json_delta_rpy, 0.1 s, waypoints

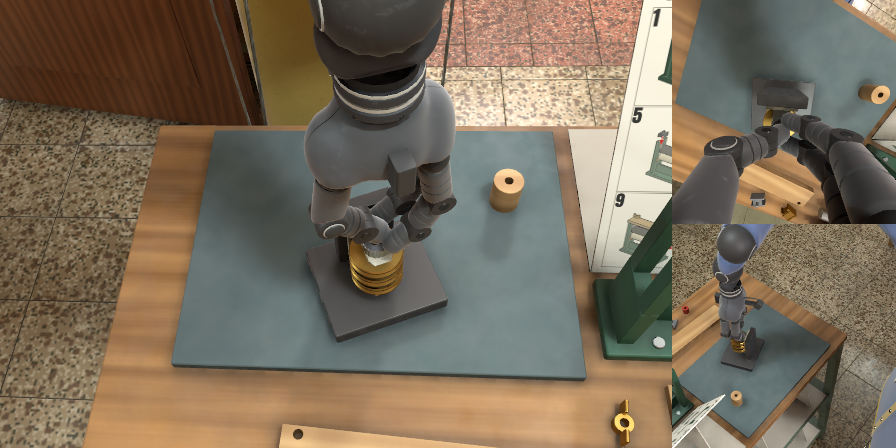R 625 -125 135, 0 0 -100, -5 100 0, 0, tips 0 -4 174, 15 6 177, -15 6 177. Camera 907 -217 642, -50 9 -86, 29 95 -7

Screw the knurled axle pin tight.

{"arm": {"position": {"x": 0.2, "y": -1.6, "z": -0.4}, "rotation": {"roll": -0.2, "pitch": 0.5, "yaw": 0.1}, "thumb": {"thumb_x": 0.0, "thumb_y": 5.6, "thumb_z": -2.2}, "index": {"index_x": 0.0, "index_y": -4.7, "index_z": -1.8}, "middle": {"middle_x": 0.0, "middle_y": -4.3, "middle_z": -1.2}}}
